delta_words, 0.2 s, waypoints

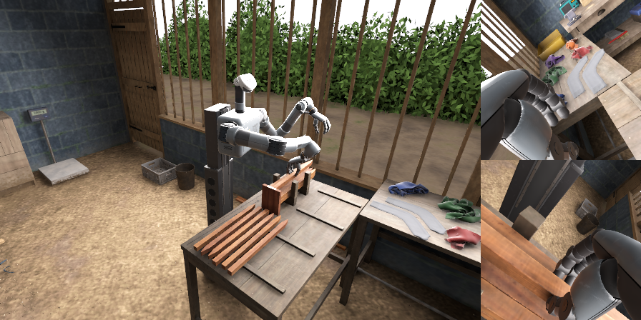R 343 852 1540, 1 100 0, -77 1 63, 19, tips 17 30 123, 25 65 124, 6 65 123, -14 64 121. L 553 646 1762, 15 98 -12, -77 20 60, 32, tips 17 -23 123, 26 -71 125, 6 -71 124, -15 -72 121. Base. Camera 1815, 0 44 90, 100 0 0

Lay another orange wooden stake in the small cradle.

R left 12 down 8 away 10 tipnear 1 tipleft 1 close 14t504531487i498480493m500492497r501494498 L right 0 tipaway 0 open 1t501501500i500500500m500500501r500500500 B500500500
